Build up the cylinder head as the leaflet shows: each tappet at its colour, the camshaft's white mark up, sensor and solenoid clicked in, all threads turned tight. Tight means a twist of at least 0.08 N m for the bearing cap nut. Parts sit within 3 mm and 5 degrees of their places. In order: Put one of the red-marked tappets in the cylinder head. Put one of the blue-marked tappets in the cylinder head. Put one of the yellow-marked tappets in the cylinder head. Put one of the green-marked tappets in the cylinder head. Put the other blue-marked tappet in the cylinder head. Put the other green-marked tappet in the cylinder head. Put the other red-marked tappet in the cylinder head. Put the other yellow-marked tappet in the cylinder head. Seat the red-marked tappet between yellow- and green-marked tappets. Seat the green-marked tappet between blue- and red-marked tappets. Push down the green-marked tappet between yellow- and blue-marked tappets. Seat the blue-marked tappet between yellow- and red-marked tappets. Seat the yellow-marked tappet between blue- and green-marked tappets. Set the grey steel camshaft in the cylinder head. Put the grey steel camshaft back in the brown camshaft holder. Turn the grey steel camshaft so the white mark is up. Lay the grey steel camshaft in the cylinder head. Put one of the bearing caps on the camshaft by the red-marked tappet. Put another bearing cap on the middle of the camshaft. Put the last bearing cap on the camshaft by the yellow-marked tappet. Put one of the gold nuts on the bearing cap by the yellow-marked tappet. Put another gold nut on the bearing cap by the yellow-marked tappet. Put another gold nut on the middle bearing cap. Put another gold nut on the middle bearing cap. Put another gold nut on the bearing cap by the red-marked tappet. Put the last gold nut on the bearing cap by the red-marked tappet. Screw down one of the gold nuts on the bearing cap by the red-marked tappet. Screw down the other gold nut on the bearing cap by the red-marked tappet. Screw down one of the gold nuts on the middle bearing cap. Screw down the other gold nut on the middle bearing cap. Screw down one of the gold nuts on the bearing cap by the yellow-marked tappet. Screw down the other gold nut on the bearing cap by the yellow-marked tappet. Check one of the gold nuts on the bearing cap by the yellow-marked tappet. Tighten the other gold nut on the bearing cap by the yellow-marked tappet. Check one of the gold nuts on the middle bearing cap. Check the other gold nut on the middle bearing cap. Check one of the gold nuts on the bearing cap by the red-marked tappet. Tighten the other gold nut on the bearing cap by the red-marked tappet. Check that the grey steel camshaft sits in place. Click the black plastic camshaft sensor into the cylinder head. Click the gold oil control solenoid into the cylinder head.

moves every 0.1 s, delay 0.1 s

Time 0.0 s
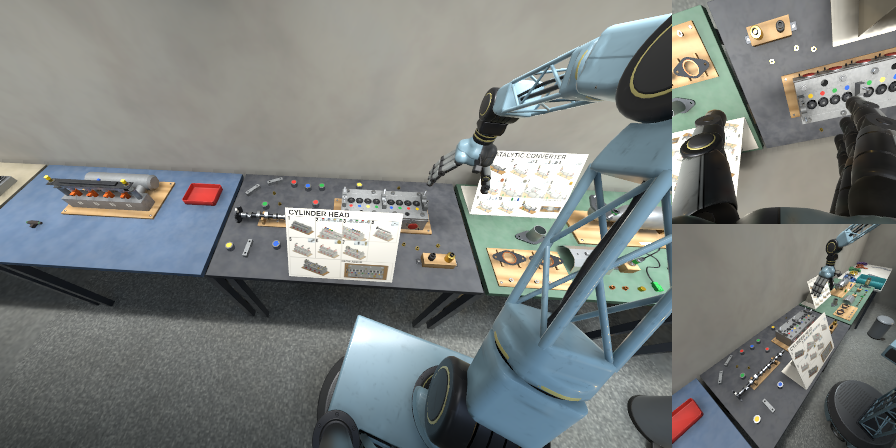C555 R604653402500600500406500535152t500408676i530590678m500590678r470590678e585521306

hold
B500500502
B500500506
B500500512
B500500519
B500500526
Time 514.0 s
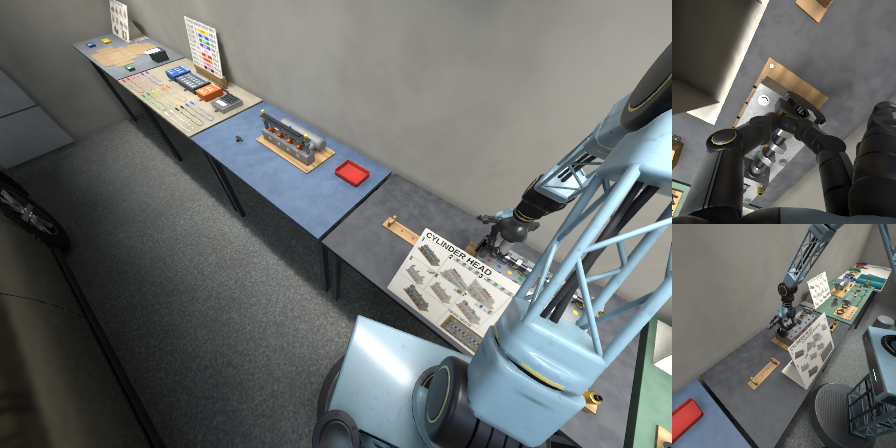C555 R639690359500600500530500595000t500484676i530618663m500502673r470617663e592526311

R501508500500555500500
R500508499500554500500
R500509499500553500500
R500509500500553500500t500501500i500507494m500506505r500508494
R499509500499553500500t500506498i500506495m500501502r500506495
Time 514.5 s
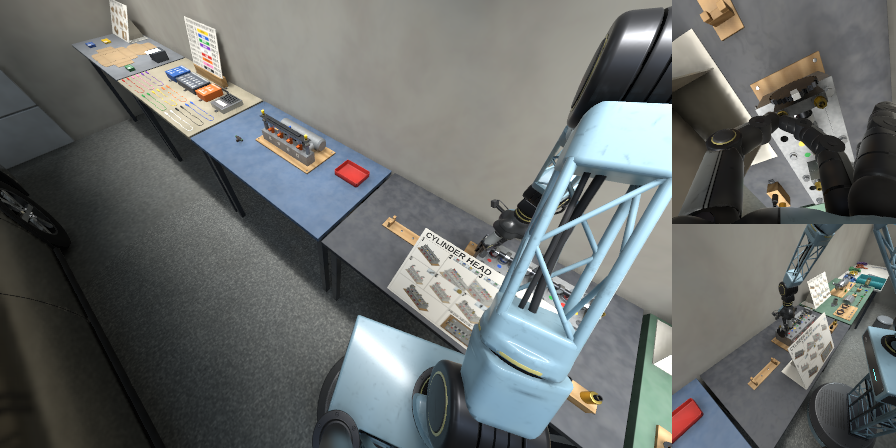C555 R639689359499600500597500525000t500483676i530618663m500501674r470617663e581529319

R499509500499552500500i500503497r500501499
R499509500500551500500i500499500m500500501r500498502
R498508500500551500500i500498501m500501502e477515521
R499508501499551500500i500496503r500503497
R498508501499550500500
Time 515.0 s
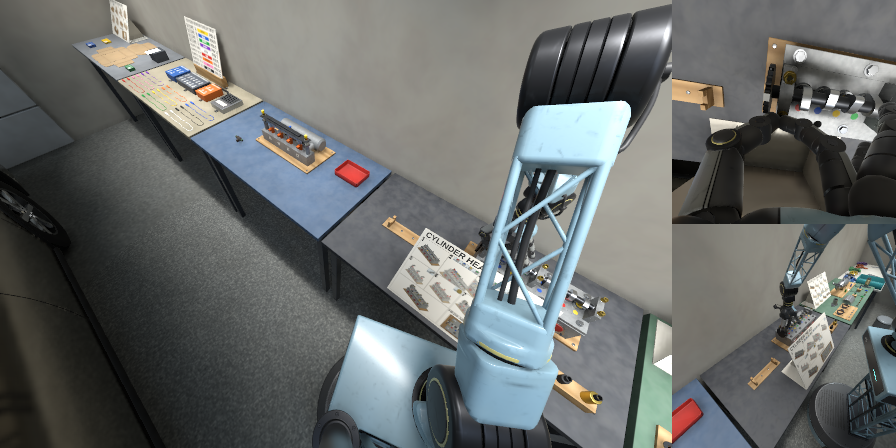C555 R639690358499600501576501435000t500484676i530621660m500501673r470619662e569534327

R499508501500549500500r500501499
R499508501500548500500
R499508502499548500500
R499508502499547500500
R499508502499547500500e479522519
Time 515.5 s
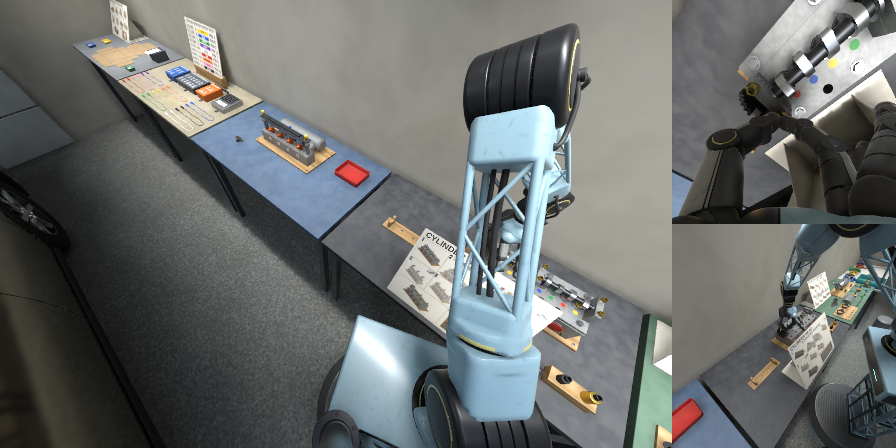C555 R639690358500600500495500400000t500484676i530618663m500502673r470617663e558541335

R499508501500547500500e480523518
R500508501500535500500
R500508501500516500500
hold
hold
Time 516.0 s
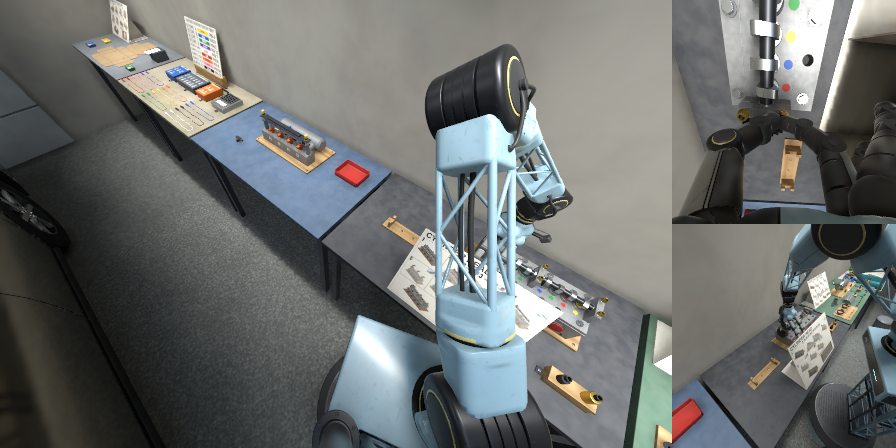C555 R639690358500600500435500424000t500484676i530618663m500502673r470618663e550548341

R500496501
R500485501500498500500
R501485502500482500500m500498500
R503492503500464500500t500506498i500499501m500496499r500502498
R505498504500456500500t500507497i500498502m500494498
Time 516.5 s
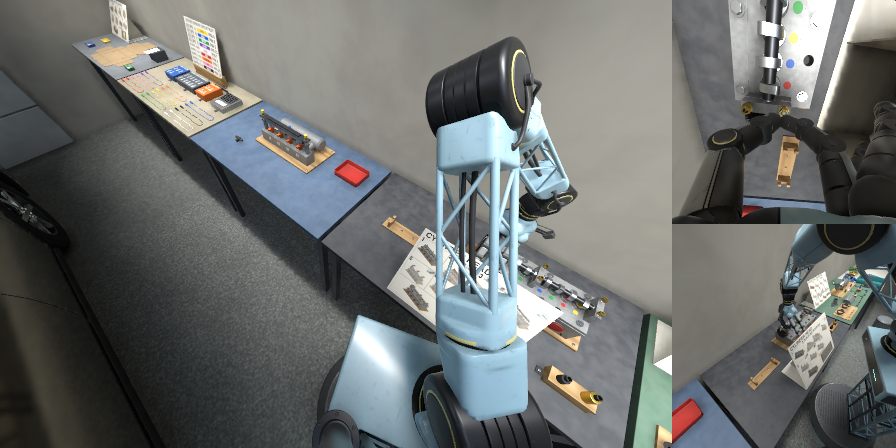C555 R638685358500600500444500417000t500484676i530617663m500504676r470618663e550544338

R505499504500454500500t500508497i500497502m500493498r500502499e518488490
R502499503500453500500i500497502m500492497
R502500503500453500500t500509496m500491496r500502498
R502500502500469500500t500507497i500492505m500495498r500494504
Rt500502499m500501501r500492506
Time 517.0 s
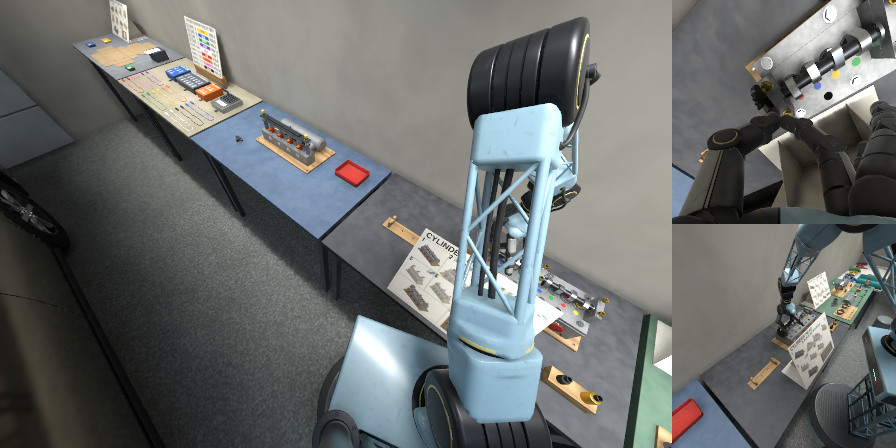C555 R640685360500600500528500404000t500485676i530614665m500503676r470618663e560537331

R499500500r500492505
Ri500499501m500501501
R501500500500500500500i500501499
R500500500500495500500i500502499r500501500
R500500501500489500500i500502499
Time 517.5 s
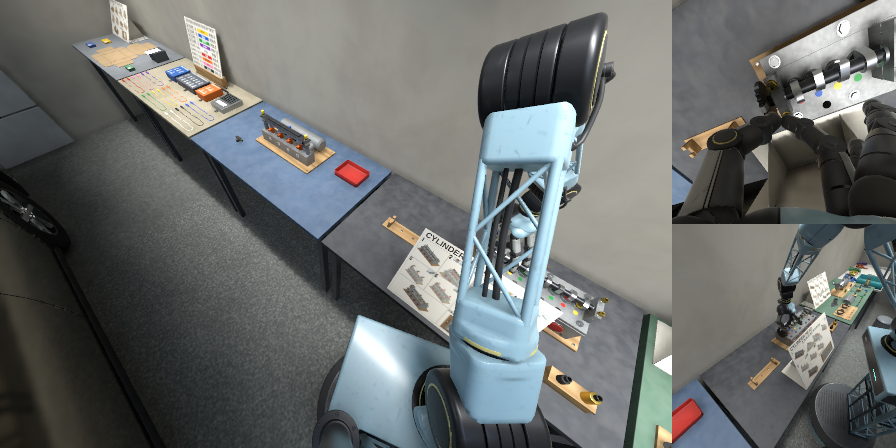C555 R640685361500600500537500407000t500485676i530608669m500505677r470608669e561536330

R501500501500485500500i500502499m500499499r500501500
R502500501500483500500
R501500501500483500500t500503499r500501499
R501500501501483500500r500502498
R501501500501483500500m500498500r500501499
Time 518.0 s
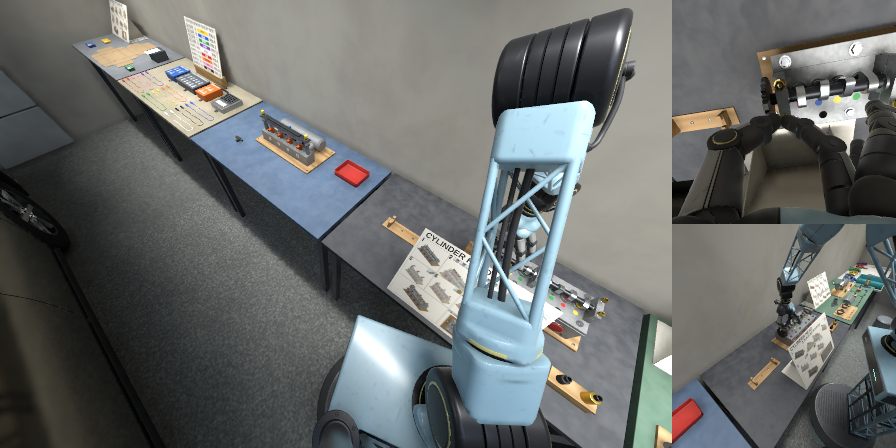C555 R641685361500600500561500421000t500485676i530610668m500506676r470610668e565534328

R501501500500483500500r500499500
R501500501500475500500r500499501
R502500502500461500500
R503500502500453500500t500503499
R503500502500450500500
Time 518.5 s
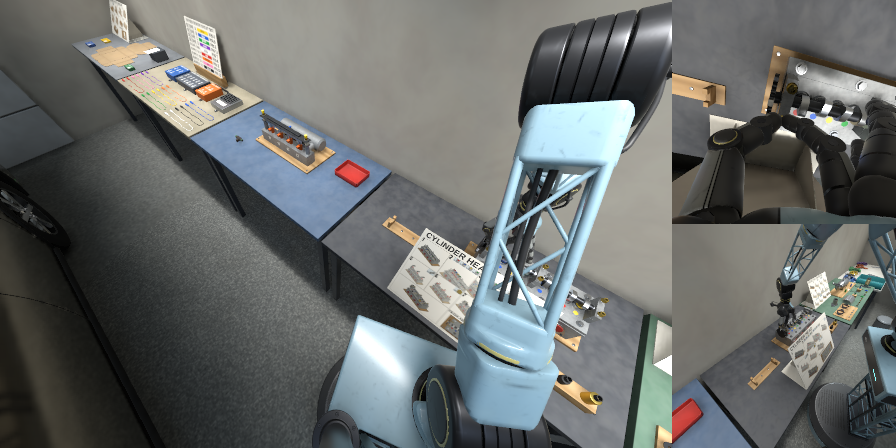C555 R642685362500600500591500458000t500485676i530610668m500506677r470611668e572531324

R502500503500450500500
R502500502500450500500e518494488
R502500502501450500500
R502500502501450500500
R503499501500450500500
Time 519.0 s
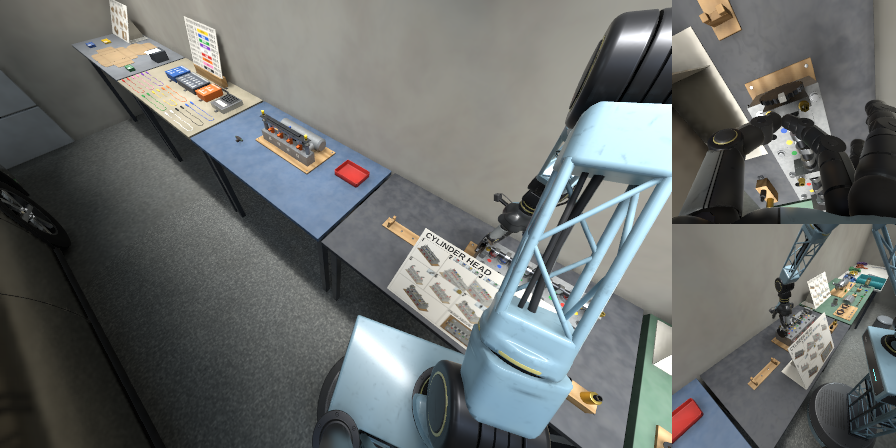C555 R642686363500600500587500550000t500485676i530610668m500506677r470611668e583528317

R503500502500449500500
R502500503500448500500
R502500502500448500500
R502500502500448500500
R503500502500448500500
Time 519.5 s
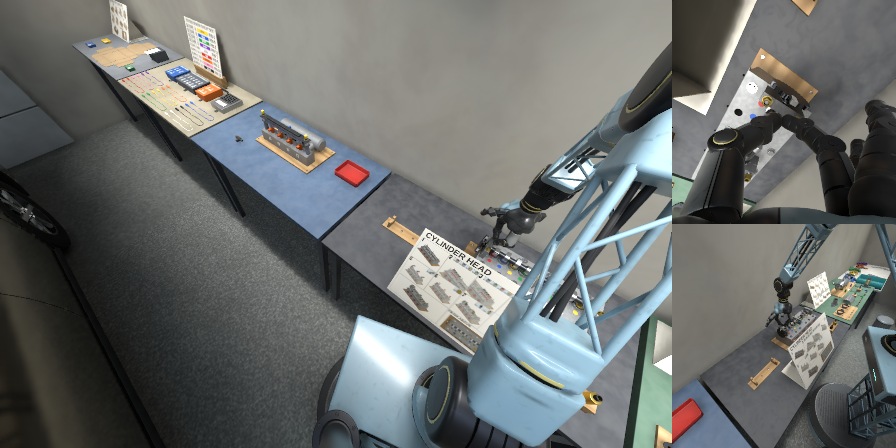C555 R644686364500600500507500600000t500485676i530610668m500506677r470611668e594527310

R503500502500448500500
R502500502500448500500e519502489
R502501503500448500500
R502501503500448500500
R503500502500449500500
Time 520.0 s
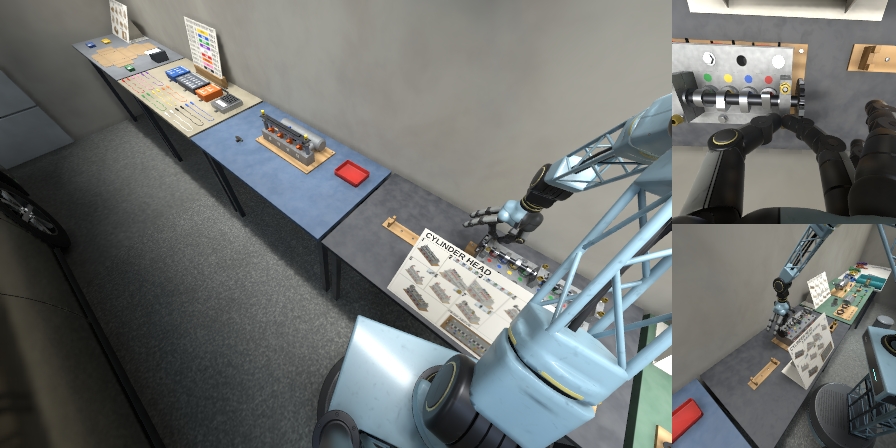C555 R645686366500600500420500560000t500485676i530610668m500506677r470611668e606527303

R503500502500450500500
R503500503500450500500
R503501503500450500500
R503501503500450500500
R503501503500451501500e520508488
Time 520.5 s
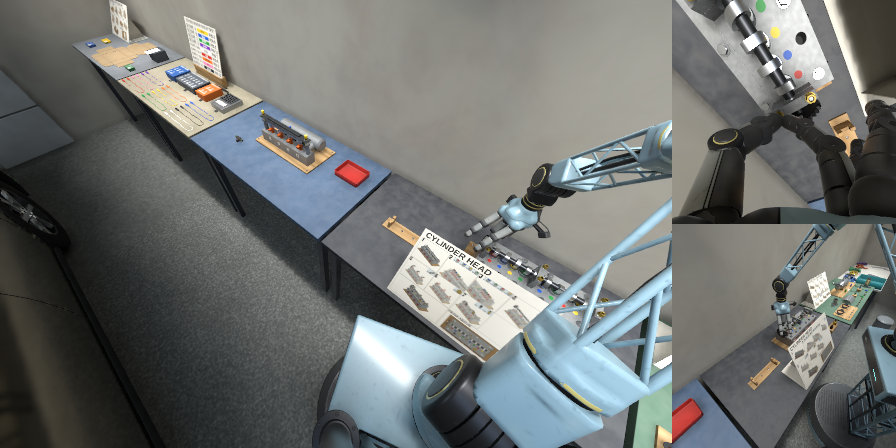C555 R646686367500600500405500468000t500485676i530610668m500506677r470611668e617530296

R503501504500455501500
R503502504500461500500
R502502502501475500500
R501500501501491500500
hold
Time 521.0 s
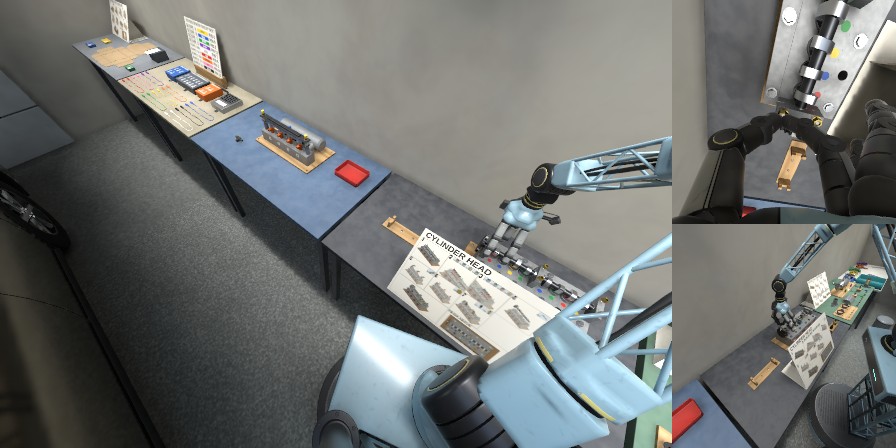C555 R648686369500600500453500412000t500485676i530610668m500506677r470611668e627534291

hold
R499506499
R499511499500500500500e509507501
R499511500e512509500
R500511500e510509500
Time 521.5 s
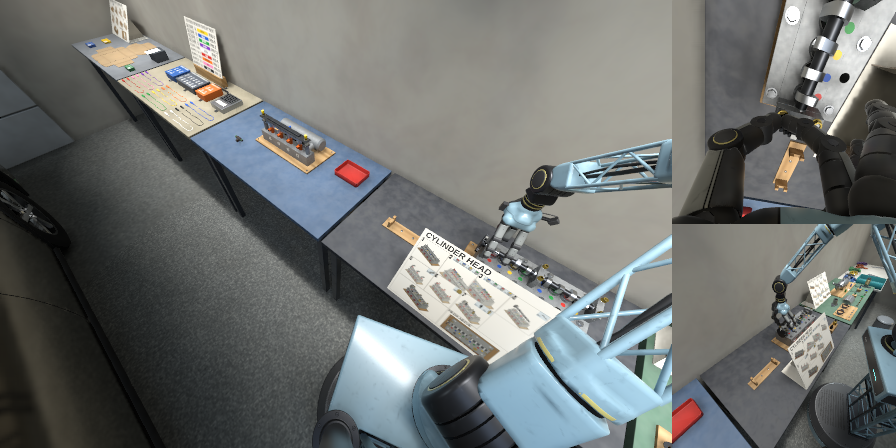C555 R648688369500600500454500411000t500485676i530610668m500505676r470611668e628535291

R501511501
Rt500513495i500501499m500485494r500501499
Rt500523489i500498501m500471484r500499500
Rt500528484i500493504m500463476r500496502
R501510501500504500500t500527485i500492505m500464478r500492505
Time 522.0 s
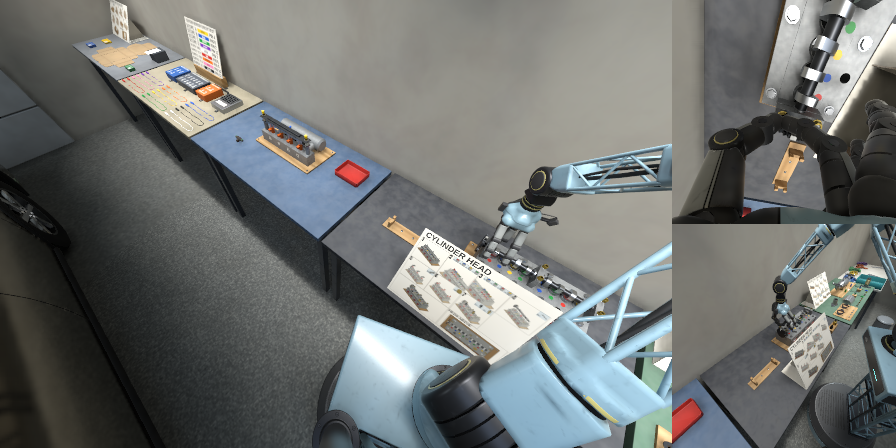C555 R648688369500600500454500411000t500487675i530609668m500504674r470610668e630536290

R500509501500521500500t500523488i500493504m500468482r500492505
R500509501500540500500t500519490i500494503m500473486r500493504
R500509502500549501500t500520490i500497501m500472486
R500509502500551501500m500471485
R500509502500551500500t500521489m500471484
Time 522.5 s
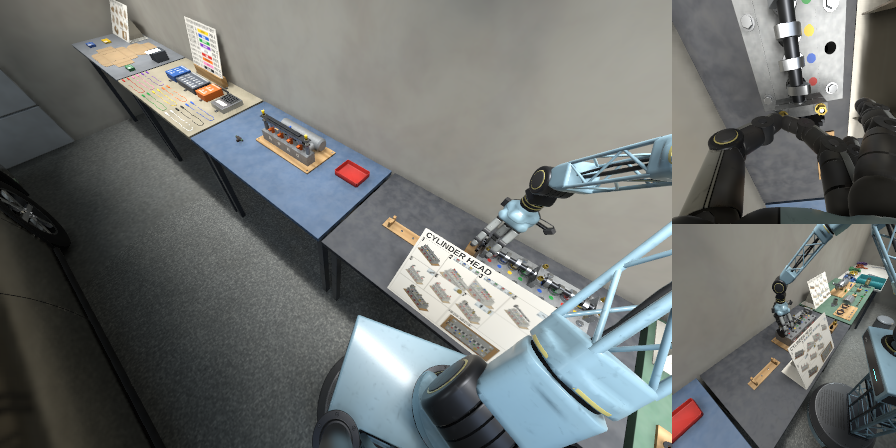C555 R648688369500600501412500452000t500487675i530599674m500504674r470600674e625534294

R500509502499552500500t500522489m500470484
R500509502500552500500t500523488i500500501m500469483
R501509501500553500500i500499501m500468482r500499500
R501509501500553501500t500524487r500498501
R501509501500553501500t500525487i500498501m500467481r500498501
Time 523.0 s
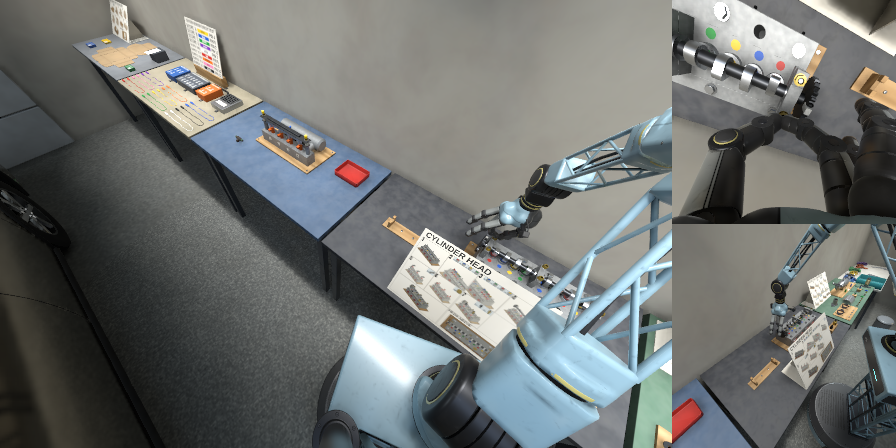C555 R648689370500600500411500545000t500487675i530600674m500503673r470599674e614531303

R501509501500553500500t500526486i500498501m500466480r500498501
R501509501500553500500i500498501m500465479r500498501e478503521
R501509501500553500500t500527485i500497501m500465478r500498501
R501508501500553500500r500498501
R502508500500552500500i500498501r500498501
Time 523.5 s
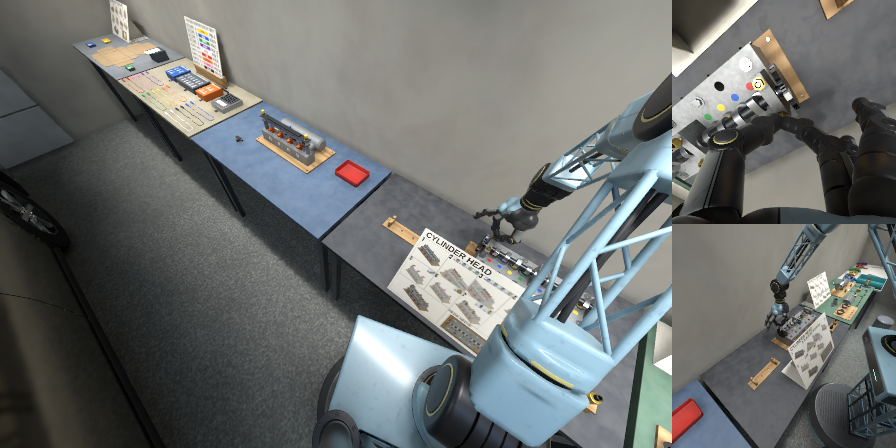C555 R648689370500600500489500599000t500487675i530596675m500503673r470597675e602531311

R501508500500552500500
R501508500500553500500
R501508500500553500500
R501508500499553500500r500499500
R500509499499553500500
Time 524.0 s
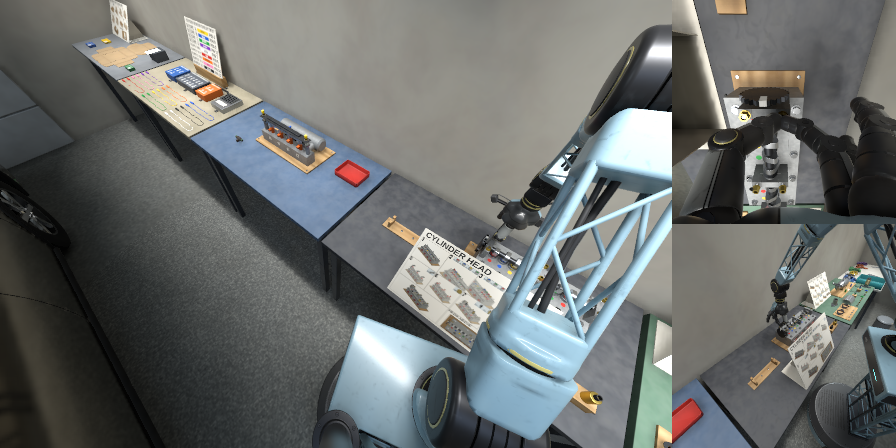C555 R649689370500600501577500564000t500487675i530595676m500503673r470595676e592532319

R500508499500552500500
R500508499500551500500e480511520
R500508500500551500500e479513521
R499508500500550500500e479514520
R499508500500550500500e480515519
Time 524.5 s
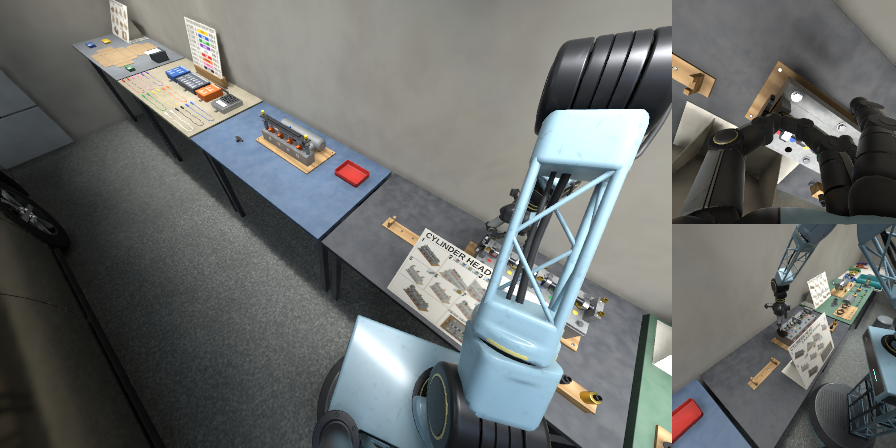C555 R649689369500600501596500473000t500487675i530595676m500503673r470594676e581536327

R499509500499549500500
R499508500499549500500
R499509500500549500500
R498509501500548500500
R498509501500547501500
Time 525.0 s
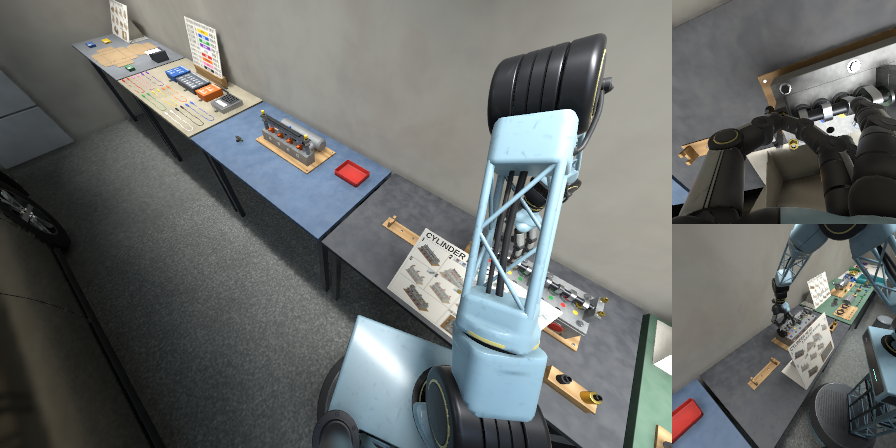C555 R649689369500600501537501407000t500487675i530595676m500503673r470594676e570542335

R498509501500547501500
R498509501499547500500e481521518
R498509502499546500500e481523518
R499509502500545501500e483522516
R499509502500534501500e489518513
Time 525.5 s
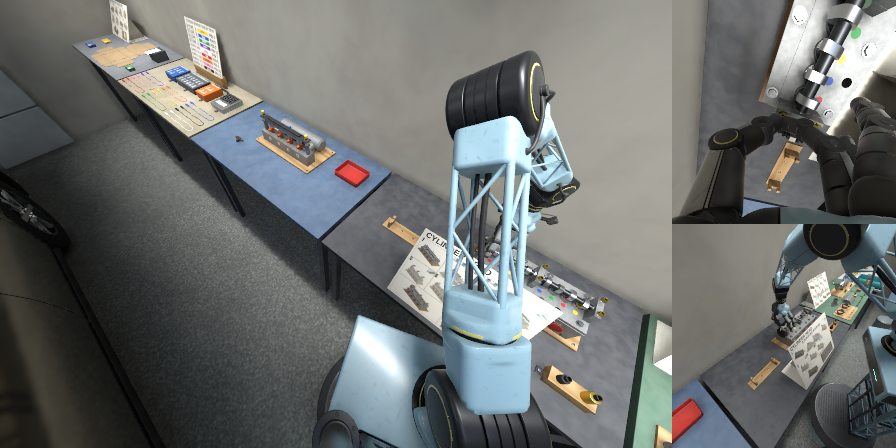C555 R648689369500600500453500412000t500487675i530595676m500503673r470594676e560550342

R499508502499517500500
hold
hold
R499501501
R499494501500497501500
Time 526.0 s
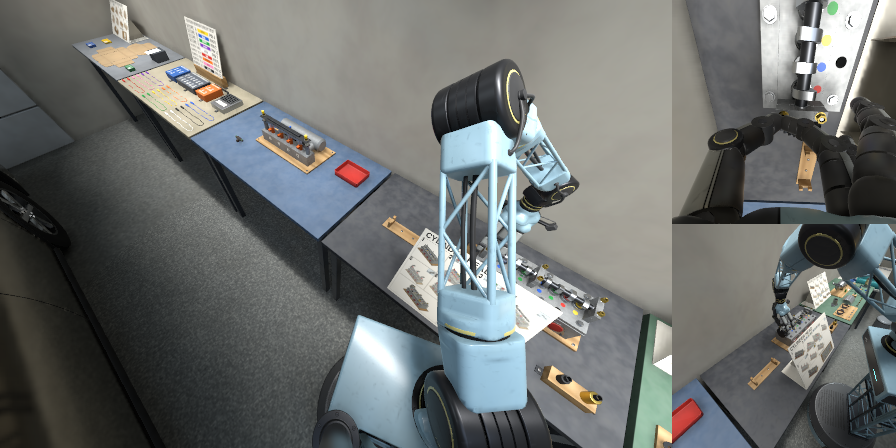C555 R648689369500600500434500425000t500487675i530595676m500503673r470594676e556554345

R500494500500481500500m500464477
R501496499500463500500
R501499500500455500500
R501500500500454500500
R500500500500454500500
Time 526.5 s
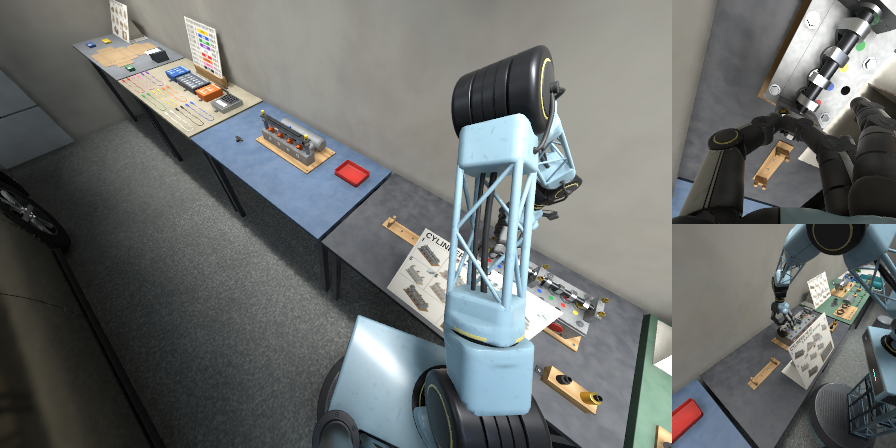C555 R648687369500600500483500402000t500487675i530595676m500503674r470594676e560548340

R500500500501454500500e517487487
R501500500501453500500
R500500500500453500500t500524487i500495502m500468480r500496502
R500500500500453500500t500518490i500491504m500475486r500491503
R501500500500452500500t500512494i500491503m500483492r500491503
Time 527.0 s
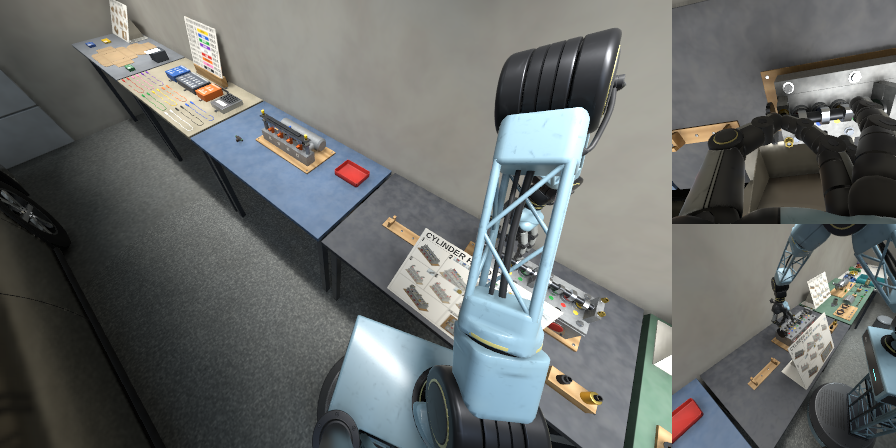C555 R648687369500600500566500425000t500487675i530593677m500503674r470593677e570540333

R501500500500451500500t500506497i500491503m500492497r500491503
R500499501500451500500t500501499i500491503m500501501r500492503
R500500500500451500500t500499499i500505498m500504502r500505499
R500500501500450500500t500499499i500516494r500516494
R500500500500450500500i500521491r500520491
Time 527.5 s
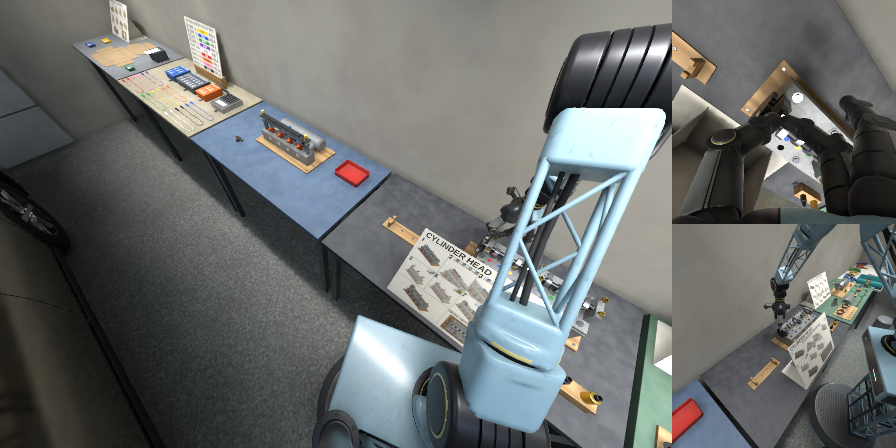C555 R648687369500600500600500508000t500484675i530585680m500506676r470586680e581534325

R500500501501451500500t500506497i500518491m500492496r500518491
R500500500500450500500t500517492m500476486e518495487
R500500500500449500500t500526486i500502499m500464475r500502499
R499500500500449500500t500521489i500491504m500470480r500492504
R500500499500449500500t500514493i500492504m500478487
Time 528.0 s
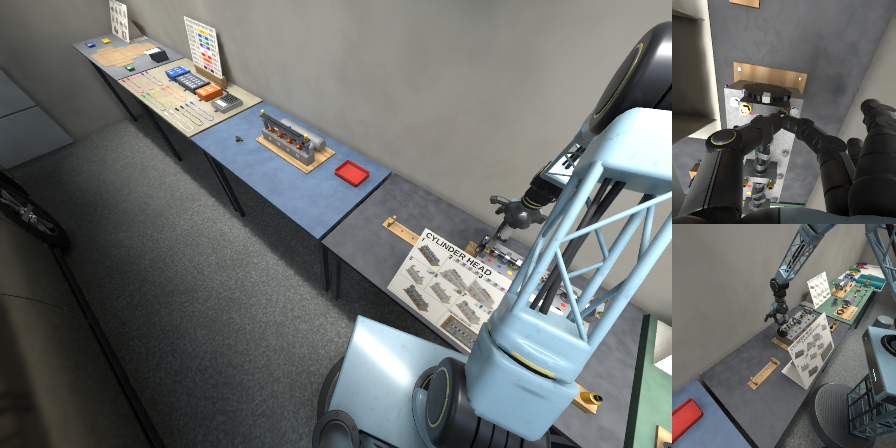C555 R648687370500600500550500586000t500488673i530605671m500504675r470605671e592531317

R500500499500448500500t500508496i500491504m500486493r500491504
R499501500500448500500t500502499i500491504m500495498r500491504
R499501500500449500500t500496501i500491504m500504502r500491504
R500500500500449500500t500496501i500498501m500505502r500498501
R500500499500448500500i500508497r500508497
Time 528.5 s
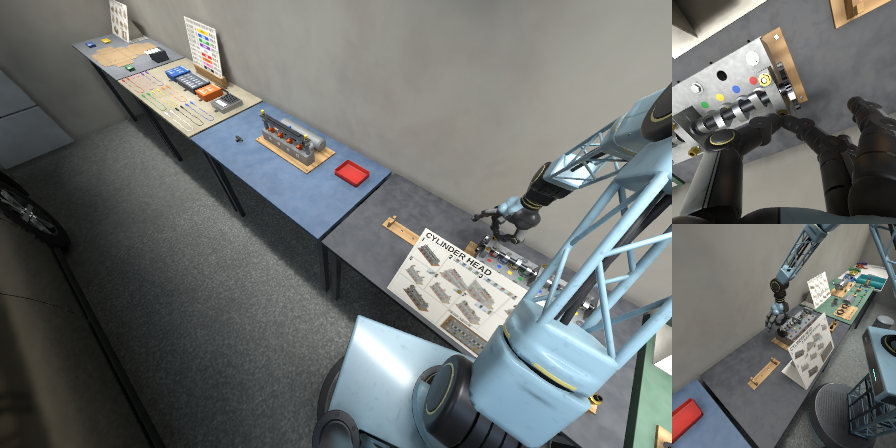C555 R648688370500600500456500590000t500485674i530591677m500506676r470591678e603530309

R500500499500448500500t500504499i500515493m500494497r500514493e518501487
R500501499500448500500t500516493i500513494m500477487r500513494
R500501500500449500500t500526487i500505497m500464476r500505497
R500501499500449500500t500521489i500491504m500471481r500491504
R500500499500448500500t500514493i500491504m500479487r500491504
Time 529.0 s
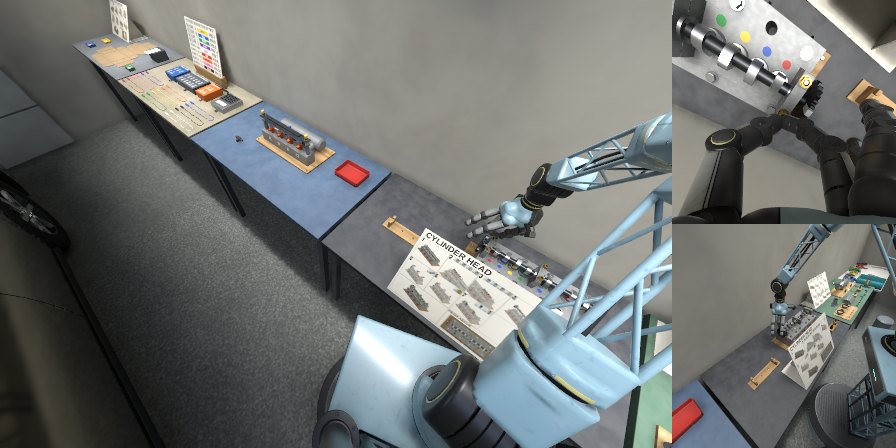C555 R648688369500600500401500513000t500487673i530604672m500504674r470604672e614531301

R500500499500449500500t500508496i500491504m500487493r500491504
R500500500500450500500t500502499i500491504m500495498r500491504
R500501499500451500500t500496501i500491504m500504502r500491504
R501500499500451500500t500495501i500499501m500505502r500499501
R501500500500462500500i500510496r500510496
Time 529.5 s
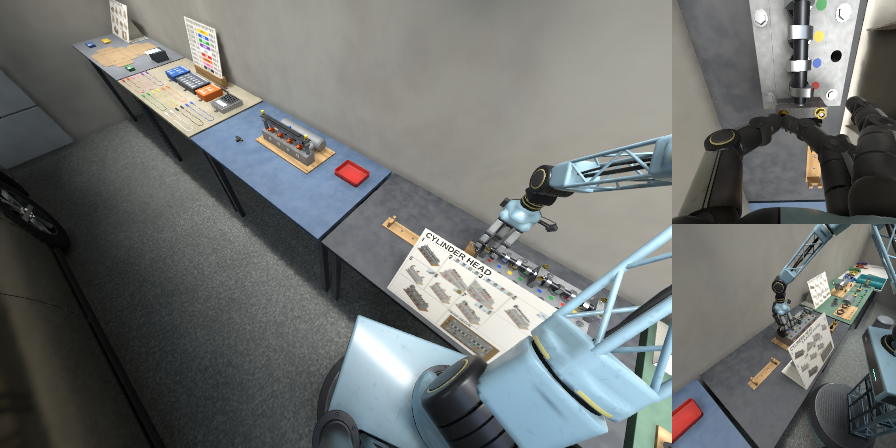C555 R648688369500600500433500426000t500485673i530589678m500507676r470589678e625534293

R500501500500482500500t500503499i500516493m500494498r500516493
R499503500t500516494i500514493m500477488r500514493e507504497
R499505500t500521491i500506497m500470482r500505497e509506497
R501507501t500514494i500500499m500476487
R501509502t500506498i500492504m500485493r500491504
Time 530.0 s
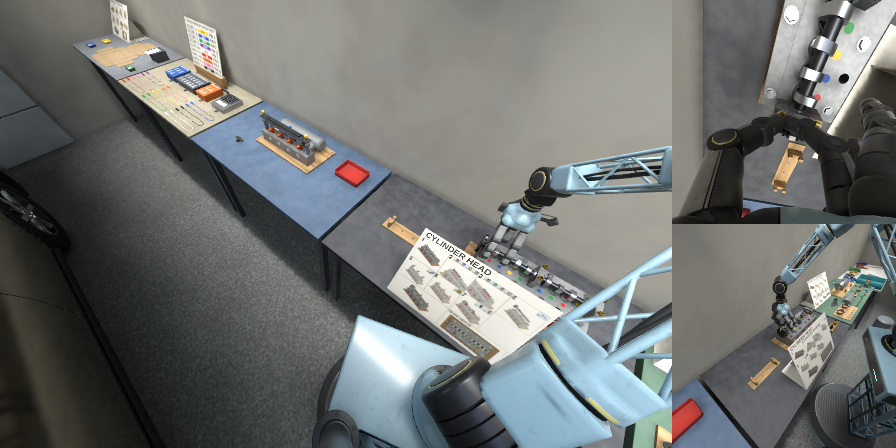C555 R648689369500600500454500411000t500489672i530605671m500506675r470604671e631537290

R501508502t500507497i500491504m500483492
Rt500511496i500495503m500478489r500495502
R501508502t500512495i500502499m500476488r500502499
Rt500513495i500505498m500474488r500505498
Rt500513495m500473487r500505498
R500509502500512500500t500514494m500472486
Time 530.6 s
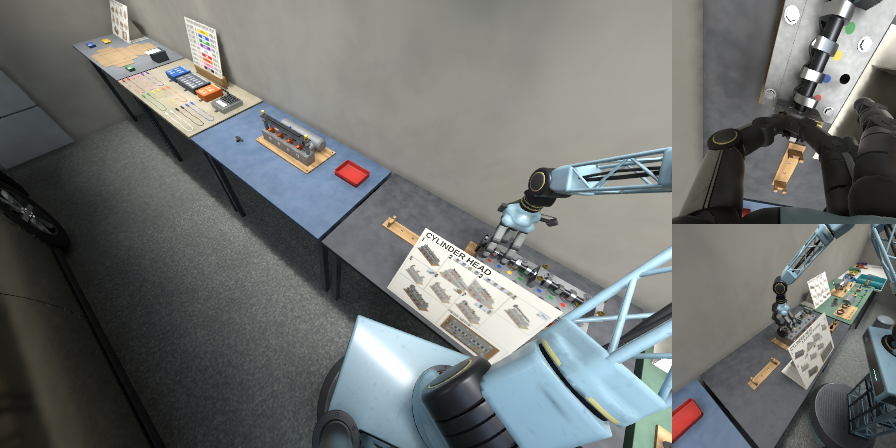C555 R648689369500600500454500411000t500490672i530600674m500507675r470600674e632537290

R500509502500532500500t500515494m500470485
R500509503500546500500t500516493m500469484
R500509503501550500500m500468483r500499500
R501509503501551500500t500517492i500499500m500467482r500499501
R501509503500552500500t500518492i500498501m500466481r500498501
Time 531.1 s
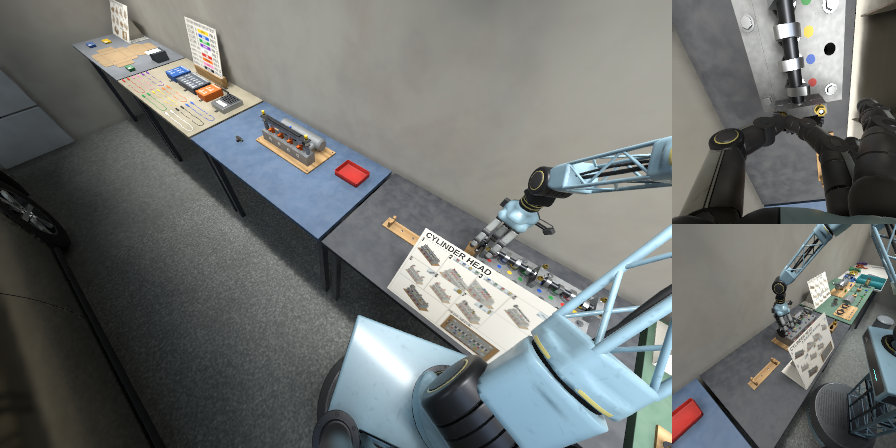C555 R648689369500600500413500451000t500491672i530602673m500507675r470602673e625534295

R501509503500553500500t500518491m500465480
R502509502500554500500t500519491i500498501m500464480r500498501
R502509502501554500500t500520490i500498501m500463478r500498501
R502509502500553500500i500498501m500462478
R503509501500553500500t500521489i500498501m500461477r500498501
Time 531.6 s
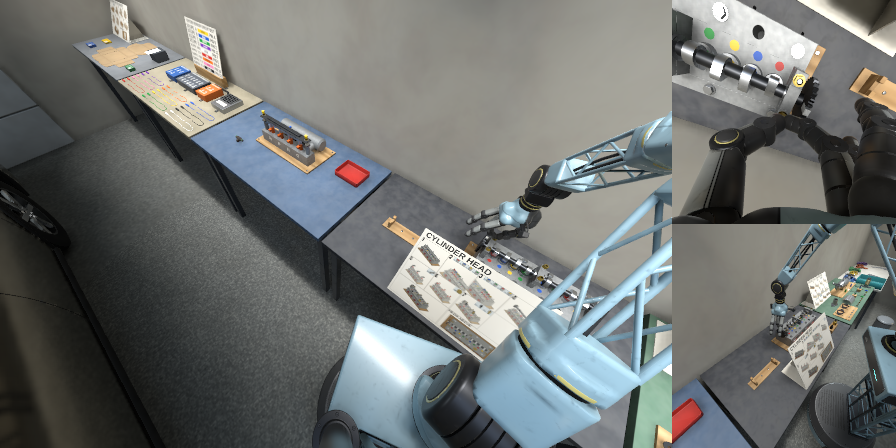C555 R648689370500600500411500545000t500491673i530600674m500507676r470599674e614532302

R503509501500554500500i500497501m500461476r500498501
R503509500500554500500t500522488m500460475r500497501
R503509500500553500500i500498501
R502509499500553500500i500499501r500498501
R502509499500553500500e478506521
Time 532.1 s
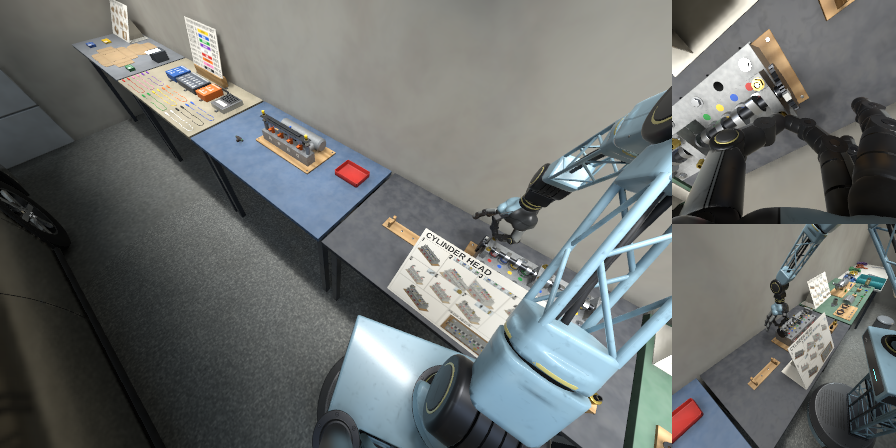C555 R648689370499600500488499599000t500491673i530596675m500507676r470596675e604531310

R502509499499553500500i500499501
R501509498499554500500i500499500
R501509498499554500500r500499500
R500509498499553500500
R500509498499553500500
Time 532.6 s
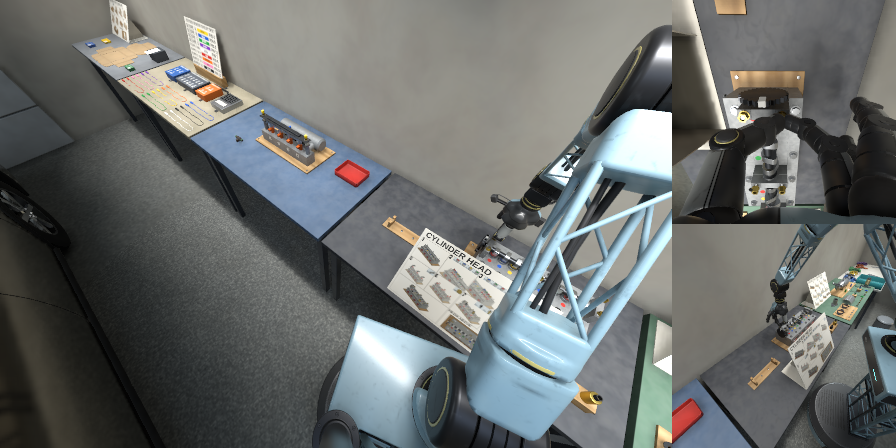C555 R649689370500600501577500564000t500491673i530595676m500507676r470595676e592532319

R499509498500552500500
R499509498500551500500
R498509499499551500500
R498509499499551501500
R498509499499550501500
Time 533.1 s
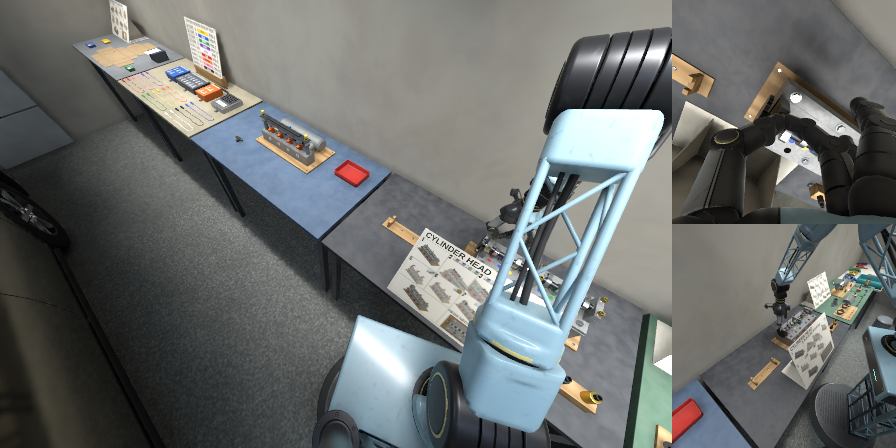C555 R649689370500600501597500474000t500491673i530595676m500507676r470594676e581536327

R497509500499549500500
R497509501499549500500e477517521
R497509501500549501500e479518520
R497509501500549501500
R497509502500548500500
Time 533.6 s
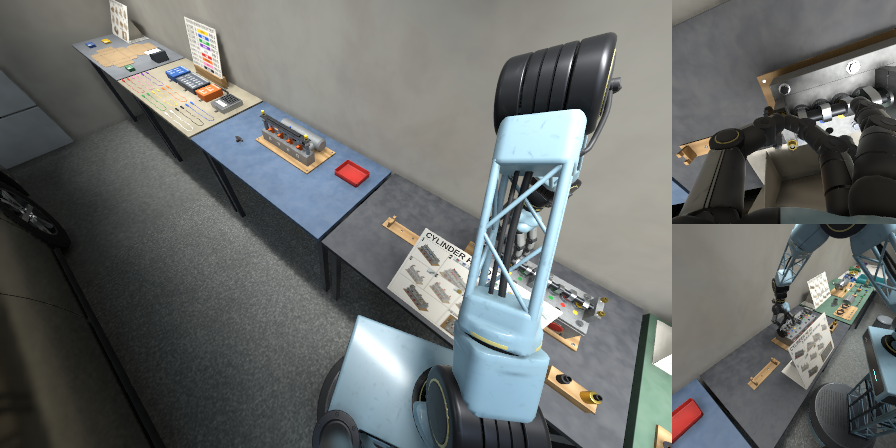C555 R649689369500600500538500407000t500491673i530595676m500507676r470594676e570542335

R497509503500547500500
R498509503500547501500
R498509503500547501500
R498509503500542500500
R499509504500525500500
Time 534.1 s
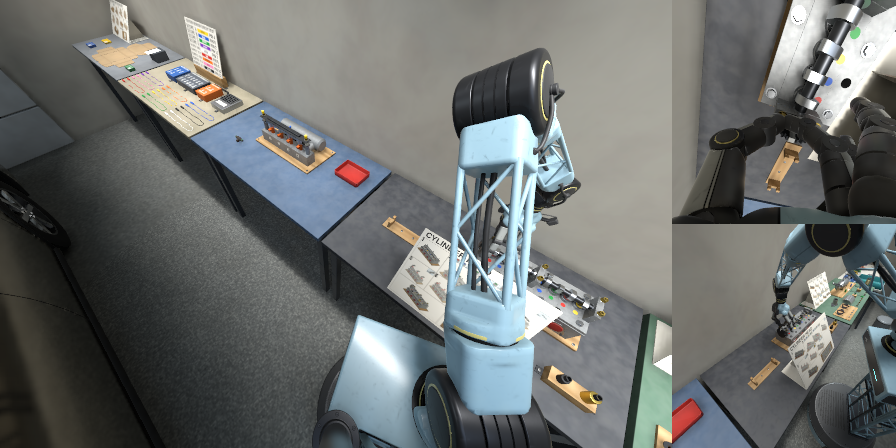C555 R648689369500600500452500412000t500491673i530595676m500507676r470594676e560549342

R499509504500509500500
hold
hold
R500501503
R500495503500497500500e497498499
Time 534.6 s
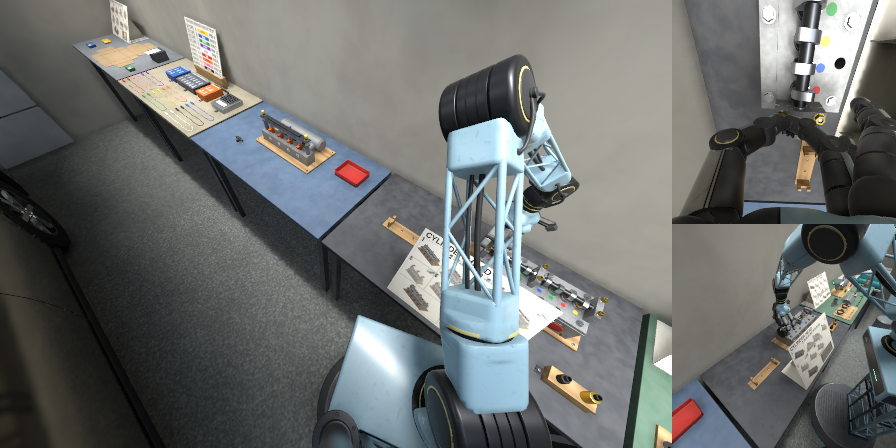C555 R648689369500600500434500425000t500491673i530595676m500507676r470594676e558552344

R500494502500482500500m500460474e503492495
R501495501501464500500m500459473e512486490
R503498500501456500500m500460474e517484487
R501500500500454500500m500460473
R500500501500454500500
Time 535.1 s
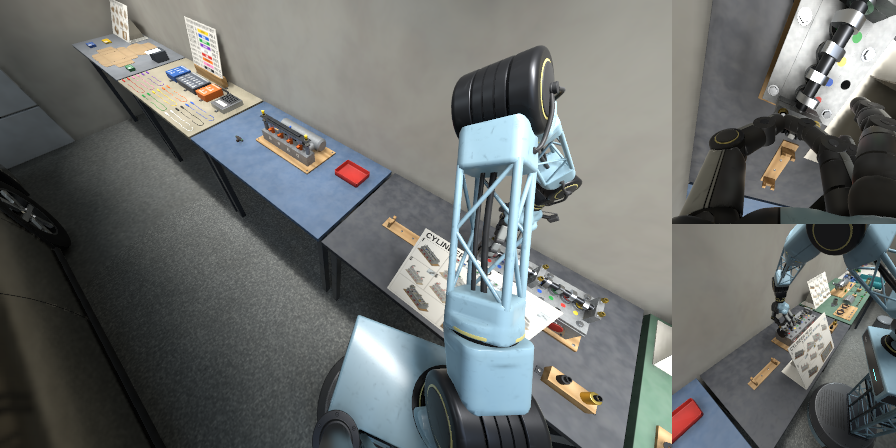C555 R648688369500600500474500403000t500490673i530595676m500506677r470594676e561547340

R501500500500454500500t500523487
R501500500501453500500t500521489i500496502m500463476r500497502
R500500500501452500500t500515492i500491504m500471482r500492503
R500499500500453500500t500509495m500479488r500491503
R501500500500453500500t500503498i500491503m500488494r500491503
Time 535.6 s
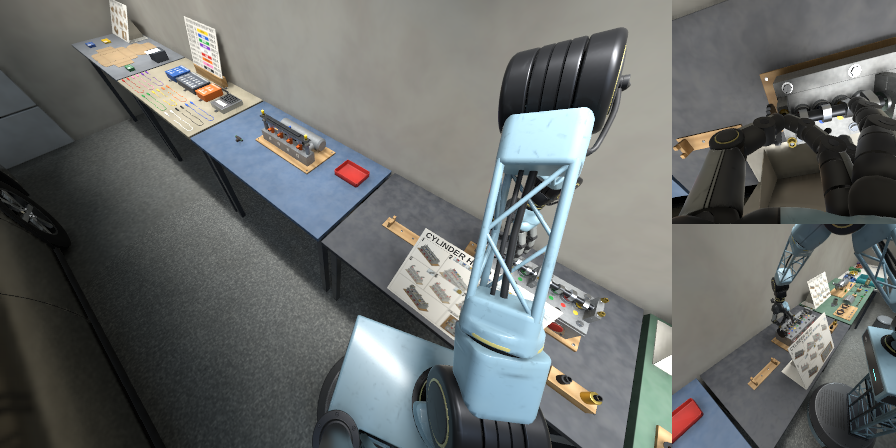C555 R648688369500600500559500419000t500490673i530591678m500506677r470591678e572539332

R501500501500451500500t500498500i500492503m500497499r500491503
R500500500500451500500t500496500i500503499m500501500r500503499
R500500500500451500500t500496500i500514494m500501500r500515495e517492487
R500500500500450500500i500520491m500501500r500521492
R500500501500450500500t500505499i500519491m500491496r500519491
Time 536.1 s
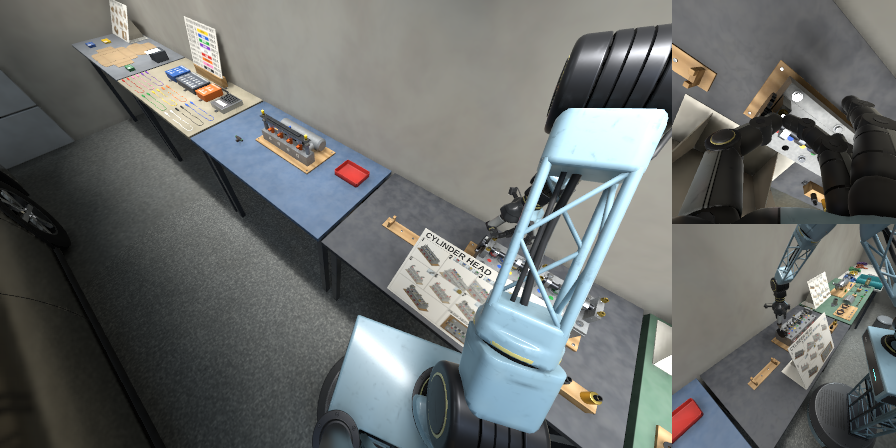C555 R648688369500600500600500498000t500485674i530588679m500507677r470588679e583534324

R501500500501449500500t500517493m500475486
R500500500500448500500t500526486i500502499m500463474r500502499
R500500500500448500500t500520489i500492504m500470480r500492504
R499500500500449500500t500514493m500478487
R499500499500449500500t500507496i500491504m500487492r500491504
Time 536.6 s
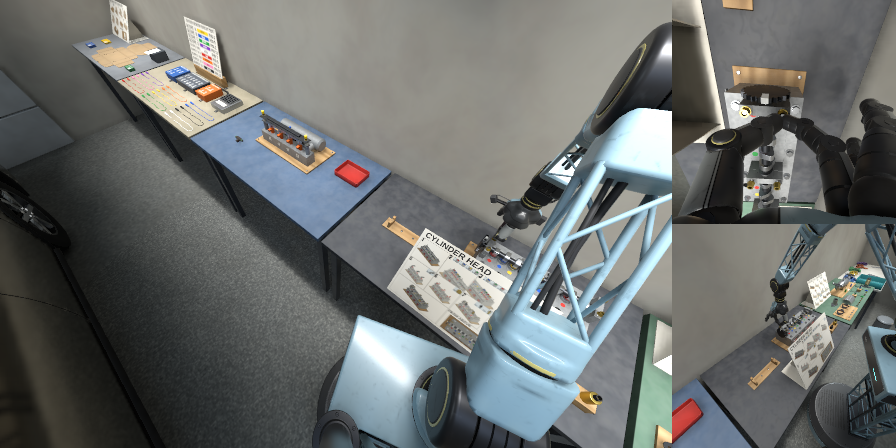C555 R648688370500600500557500582000t500488673i530603672m500504675r470603672e594531316

R500500500500448500500t500501499i500491504m500495497r500491504
R500501500500448500500t500495501i500491504m500504501r500491504
R500501500500449500500i500499501m500504502r500499501
R499501499500449500500i500508496r500509496e518501487
R499500499500448500500t500507497i500514493m500489495r500515493
